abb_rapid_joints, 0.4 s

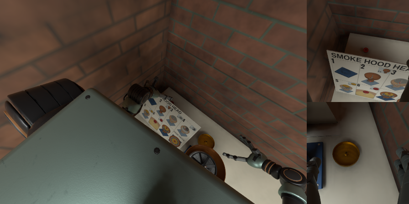R joints -3 31 81 79 -68 -6, 464 -291 201, 31 66 -68, 95 -29 16, 126, tips 0 -75 146, 12 74 147, -12 74 147. L joints -22 2 136 0 -70 90, 444 243 350, 70 2 -71, -1 -100 -4, 126, tips 0 91 135, 12 -90 137, -12 -89 137. Torso joints 933. Base. Camera 105 36 916, 39 29 -87, 59 -81 0
T_ROB_R: MoveAbsJ [-2.8,31.0,80.7,79.2,-67.7,-6.2], vmax, fine, tool0;
T_ROB_R: g_MoveTo 126.1;
T_ROB_R: Set_thumb [0.0,-74.9,145.6];
T_ROB_R: Set_index [11.5,73.6,146.7];
T_ROB_R: Set_middle [-11.5,73.6,146.7];
T_ROB_L: MoveAbsJ [-21.9,1.6,136.2,-0.3,-69.5,89.6], vmax, fine, tool0;
T_ROB_L: g_MoveTo 126.1;
T_ROB_L: Set_thumb [0.0,90.8,135.2];
T_ROB_L: Set_index [11.5,-89.8,137.0];
T_ROB_L: Set_middle [-11.5,-89.1,136.7];
Set_torso [932.5];
Set_base [0.0,0.0,0.0];

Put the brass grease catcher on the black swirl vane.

T_ROB_R: MoveAbsJ [5.7,14.3,72.9,44.2,-71.2,-2.3], vmax, fine, tool0;
T_ROB_L: MoveAbsJ [-22.0,1.6,136.3,-0.3,-69.5,89.5], vmax, fine, tool0;
T_ROB_L: Set_thumb [0.0,91.4,134.7];
T_ROB_L: Set_index [11.5,-89.3,136.9];
T_ROB_L: Set_middle [-11.5,-89.2,136.6];
Set_base [-0.1,0.0,0.0];
